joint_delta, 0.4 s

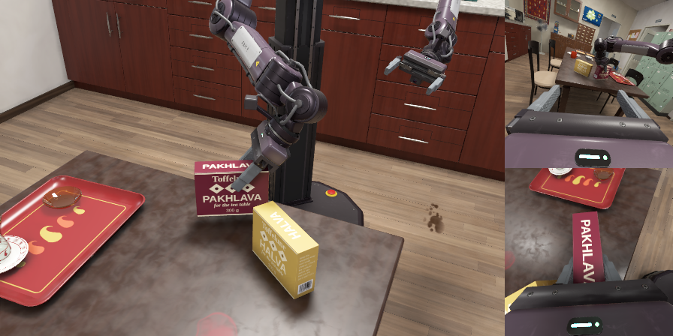R joints 37 25 -24 53 -31 -98 -41, 560 -436 864, -17 -62 -77, -96 27 0, 45. L joints -17 60 -38 113 4 28 -137, 378 98 944, 54 -84 -7, -81 -54 21, 110. Torso joints 807. Camera 1347 -697 1401, -80 30 -53, 34 94 1

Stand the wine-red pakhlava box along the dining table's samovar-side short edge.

R500501502505499494500494
